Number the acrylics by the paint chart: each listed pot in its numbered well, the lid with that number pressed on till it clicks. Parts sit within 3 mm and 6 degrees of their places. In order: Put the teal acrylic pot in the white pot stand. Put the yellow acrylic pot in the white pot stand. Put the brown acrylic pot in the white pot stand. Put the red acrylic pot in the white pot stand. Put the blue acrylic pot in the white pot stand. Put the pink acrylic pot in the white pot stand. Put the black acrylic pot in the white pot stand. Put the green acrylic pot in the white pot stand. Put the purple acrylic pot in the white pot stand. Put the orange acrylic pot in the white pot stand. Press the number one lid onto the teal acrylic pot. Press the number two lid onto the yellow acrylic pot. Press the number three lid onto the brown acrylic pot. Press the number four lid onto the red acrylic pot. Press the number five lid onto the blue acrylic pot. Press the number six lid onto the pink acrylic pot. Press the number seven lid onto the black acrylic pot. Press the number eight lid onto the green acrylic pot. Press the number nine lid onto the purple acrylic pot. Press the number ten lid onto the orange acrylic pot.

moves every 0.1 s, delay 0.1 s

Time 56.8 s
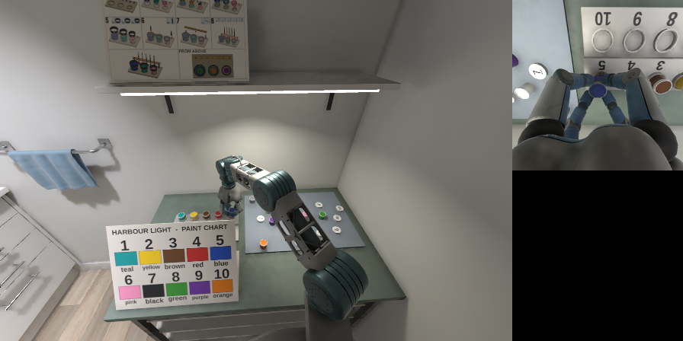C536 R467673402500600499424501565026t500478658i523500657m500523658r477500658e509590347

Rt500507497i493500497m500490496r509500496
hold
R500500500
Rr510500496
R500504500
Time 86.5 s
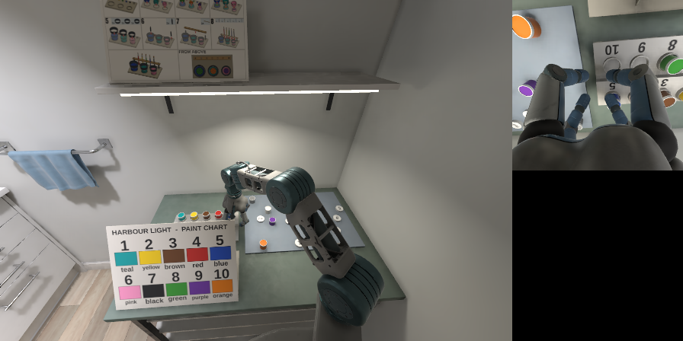C536 R481672389499600500430499572047t500467657i533500657m500533657r467500657e525579337

R556498510500504499500
R556498510500504499500
R553501510500503500500
R549506509500502500500
R535511506
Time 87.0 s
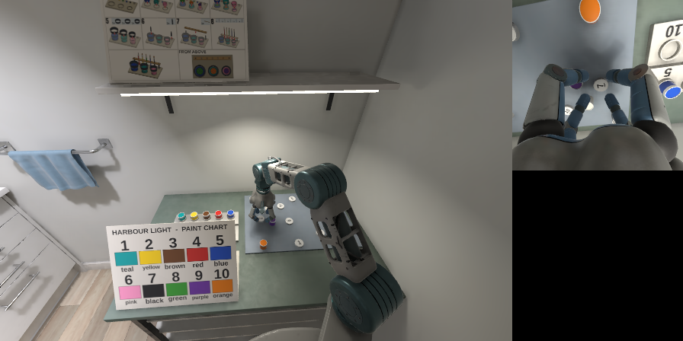C536 R511672395499600500435499576047t500467657i533500657m500533657r467500657e541576337

R519514504
R507510502
hold
hold
hold
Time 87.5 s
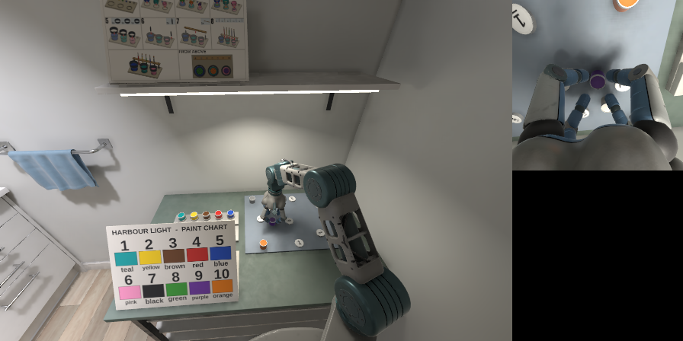C536 R518677396500600500435500576047t500467657i533500657m500533657r467500657e544577338

R499508500
R499515500t500503499i495500499m500495499r505500499
R500516500t500503500i497500500m500497500r503500500
R500513500t500503499i496500499m500496499r504500499
R500509500t500503501i497500501m500497501r503500501
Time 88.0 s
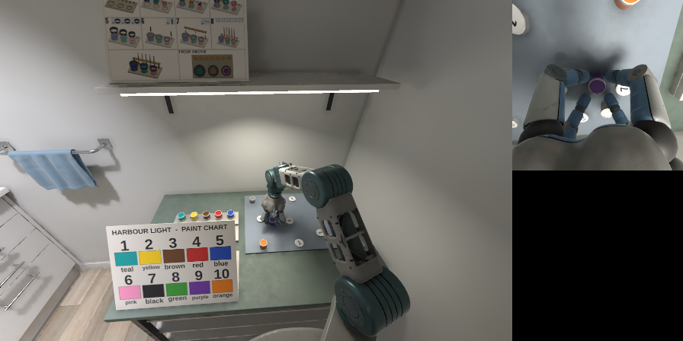C536 R518682396500600500435500576042t500469657i530500657m500530657r469500657e543580340

R500505500t500504501i497500501m500496501r503500501
Ri497500501r503500501
R500500500t500505500i495500500m500495500r505500500
Rt500506500i495500500m500494500r505500500
Rt500506500i495500500m500494500r505500500
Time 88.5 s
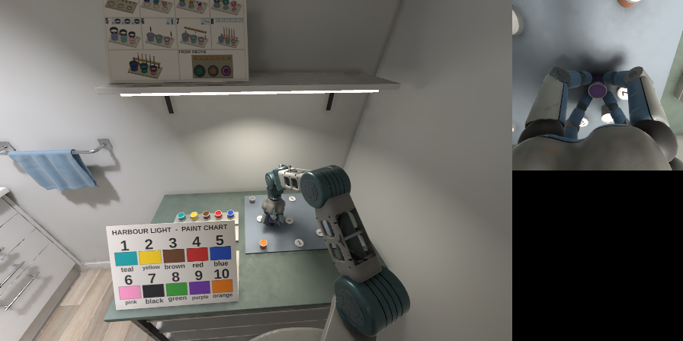C536 R518684397500600500435500576032t500475658i526500658m500525658r474500658e542580340

R500499500t500501500i495500500m500499500r502500500
R500493500t500503498i496500498m500495498r504500498
R499486500t500506496i492500496m500490495r509500496
R491479498t500510496i488500494m500485493r513500494e499494493
R480476495t500509496i488500494m500486493e494495492
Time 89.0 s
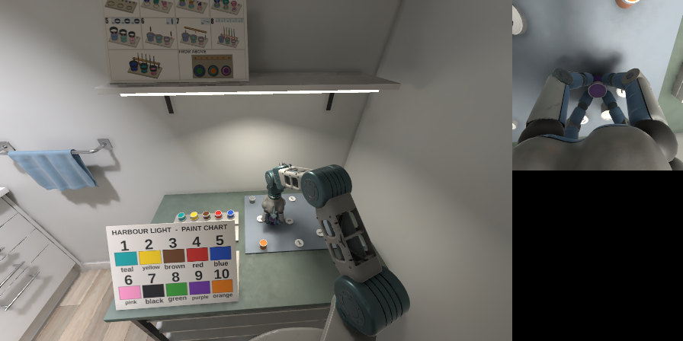C536 R517680396500600500436500576028t500477657i523500657m500523658r476500658e542578339

R465482492500499500500m500487494
R453491490500498500500
R446499488499496500500
R445502488500495500500
R446502488500495500500
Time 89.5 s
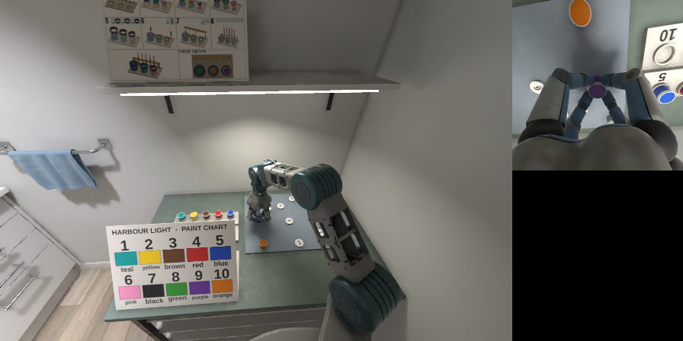C536 R496674391500600500432500574027t500477657i522500657m500523658r476500657e530578337

R446502488500495500500
R446502488500495500500
R446502489500495500500
R448503489500496500500
R452504490500497501500e470513500
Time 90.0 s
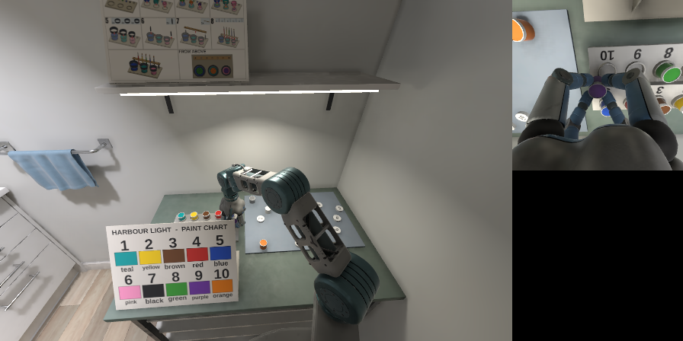C536 R467675385500600500426500567027t500477657i522500657m500523658r476500657e511583337

R464505491e478513500
R477505494
R489503497
R496501500
hold
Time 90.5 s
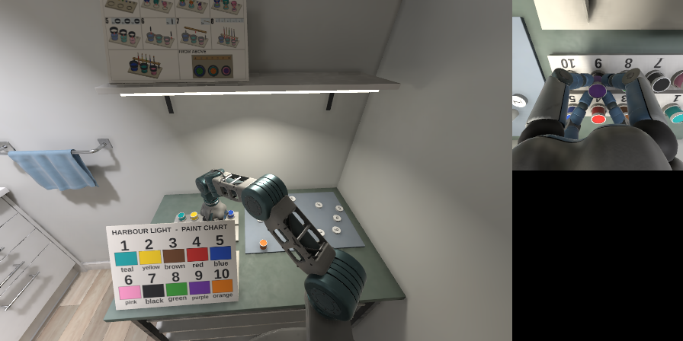C536 R453677382500600500425500566027t500477657i522500657m500523658r476500657e504587337

hold
R500504499
R500507499
R500510500
R500511500t500506498i492500497m499490496r509500496
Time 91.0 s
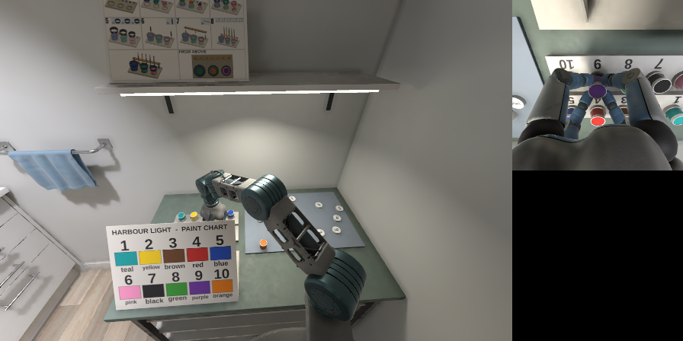C536 R452679382500600500425500566027t500477657i522500657m500523658r476500657e503588338

Rt500502499i497500499m500497499r503500499
R500501500t500499500i501500500m500501500r499500500
Rt500497500i503500500m500503500r497500500
Rt500495500i505500500m500505500r495500500
Rt500490500i510500500m500510500r490500500
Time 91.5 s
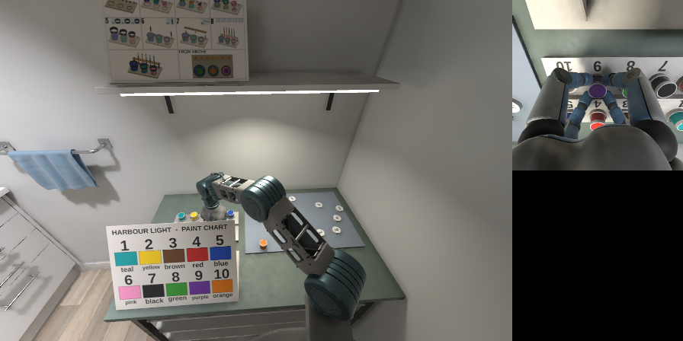C536 R452682382500600500425500566032t500475658i525500657m500525658r474500658e503588338

Rt500492500i508500500m500508500r493500500
Rt500496500
R500499500
R500493500
R503486501m500501500
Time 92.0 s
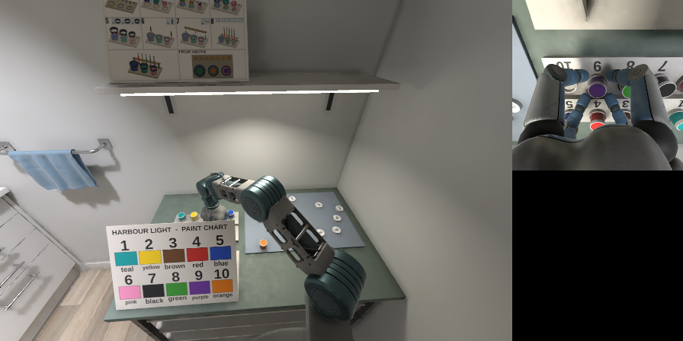C536 R452681382500600500425500566047t500467658i533500657m500533658r467500657e503588338

R515482502
R531483503
R545488505
R553495504
R556499498500500499500
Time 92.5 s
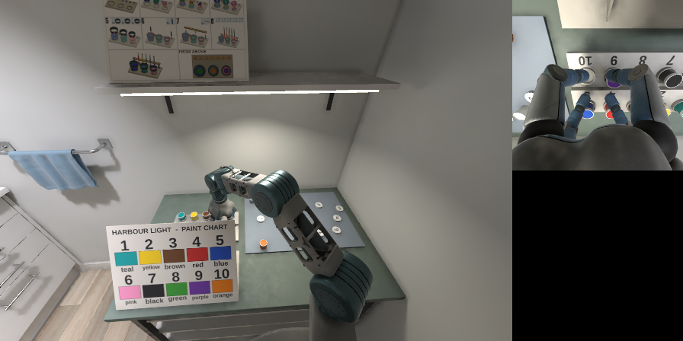C536 R467674383499600500425499566047t500467657i533500657m500533658r467500657e516580336

R557499491
R554499481
R550499473e538484477
R544500468
R539502468
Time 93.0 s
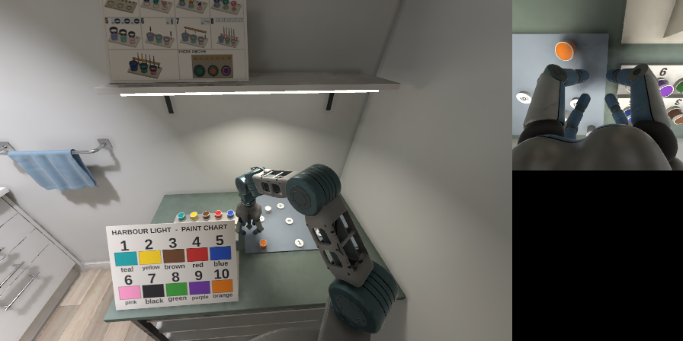C536 R495674375500600501425499566047t500467658i533500657m500533658r467500657e537571325

R528507475
R518510484
R508507493
R502502498
R500500500
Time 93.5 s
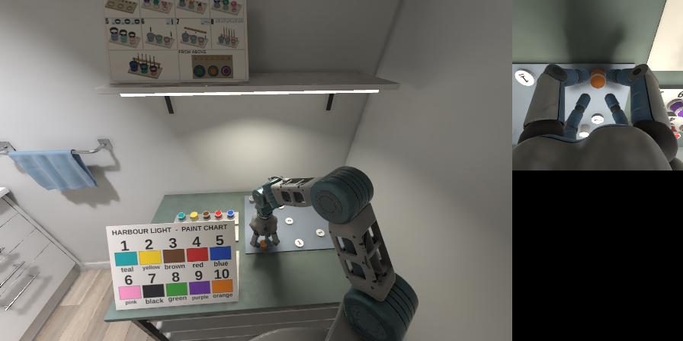C536 R506677365500600500425500566047t500467658i533500657m500533658r467500657e542568320

hold
R500501500m500499500r501500500
R500507500t500504499i495500498m500494498r505500498
R499514500t500502500i497500500m500497500r503500500
R499516500t500503499i495500499m500495499r504500499
R500514500t500503501i498500501m500497501r502500501
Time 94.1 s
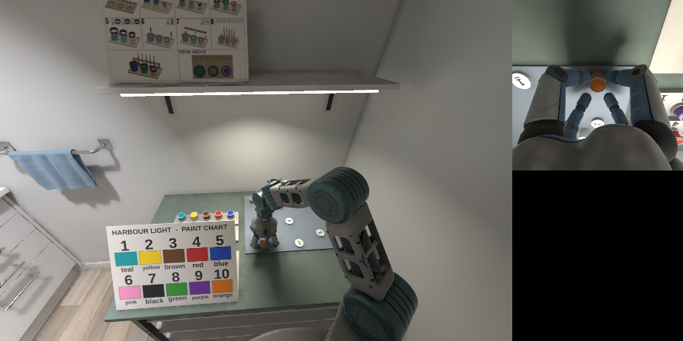C536 R506682365500600500425500566041t500470657i530500657m500530657r470500657e540570322

R501509500t500504501i497500501m500496501r503500501
R500504500t500504501i497500501m500496501r503500501
Rt500506500i496500500m500495500r504500500
Rt500506500i495500500m500494500r505500500
R500500500t500506500i495500500m500494500r505500500
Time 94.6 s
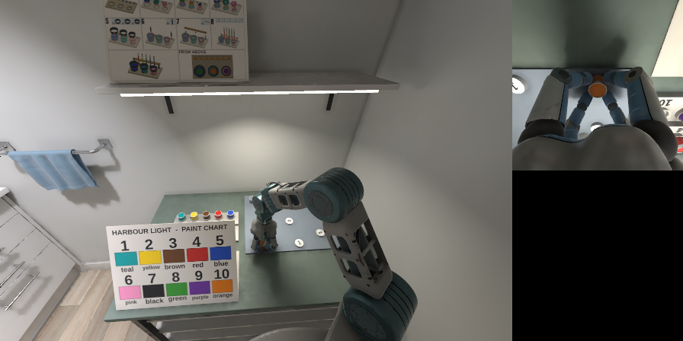C536 R506684365500600500425500566029t500476658i525500657m500524658r475500657e540571323

Rt500501499i495500500m500499499r505500500
R500499500t500503498i498500499m500496498r502500499
R500494500t500507497i494500497m500491496r506500497
R499486501t500510496i489500495m500486494r510500495
R493477506t500511496i487500494m500484493r513500494
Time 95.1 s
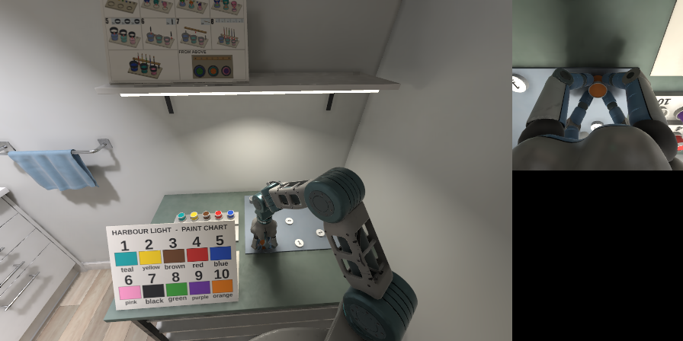C536 R506681365500600500425500566027t500478658i523500657m500523658r477500657e540570322

R485474513t500510496
R473482523r512500495
R462493531m500485494
R454500531
R450503525
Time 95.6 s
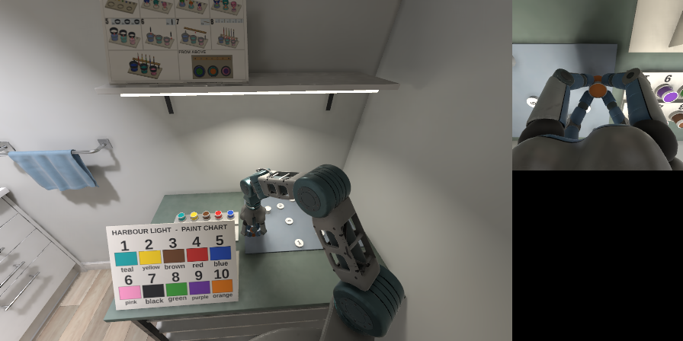C536 R490674377500600500425500566026t500478658i523500657m500523658r477500657e531573329

R450505517
R452506511e466520513
R462507506
R476507503
R488504502
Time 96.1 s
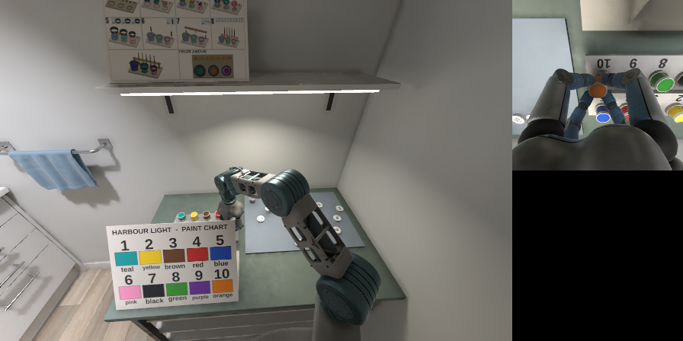C536 R469677383501600500425501566026t500478658i523500657m500523658r477500657e515582336

hold
hold
hold
hold
R500504499
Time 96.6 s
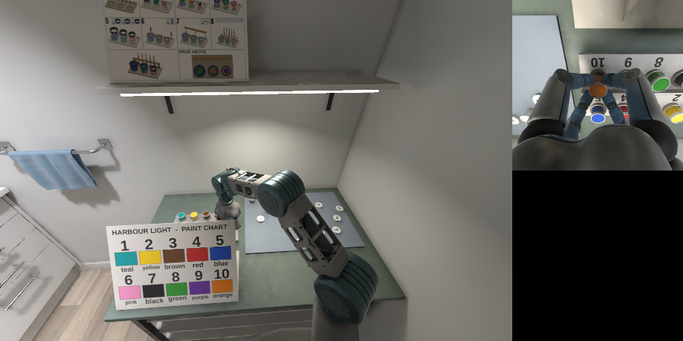C536 R468677383500600500425500566026t500478658i523500657m500523658r477500657e514582336

R500508499
R500511499
R500511500t500507497i491500496m500489495r509500496
Rt500502499i497500499m500496499r503500499
R500501500t500499500i501500500m500501500r499500500
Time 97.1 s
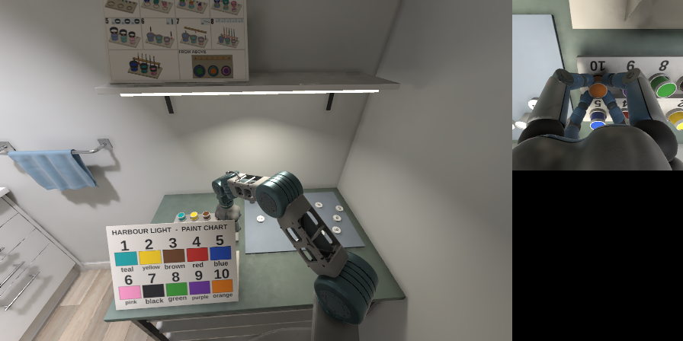C536 R467682383500600500425500566027t500478658i523500657m500523658r477500657e513584337

Rt500497500i503500500m500503500r497500500
Rt500495500i505500500m500505500r495500500
Rt500489500i511500500m500511499r489500500
Rt500491500i508500500m500508499r492500500
Rt500495499i505500500r495500500
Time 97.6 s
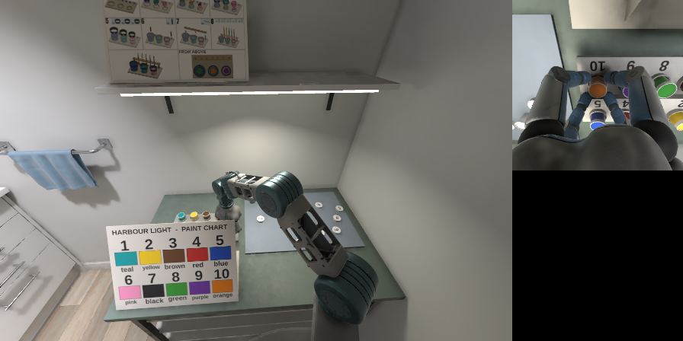C536 R467682383500600500425500566045t500468658i532500658m500531658r468500658e513584337

R500499500
R501495500t500499500i501500500m500503500r498500500
R501488500m500503500
R508482498m500502500
R519478496m500501500
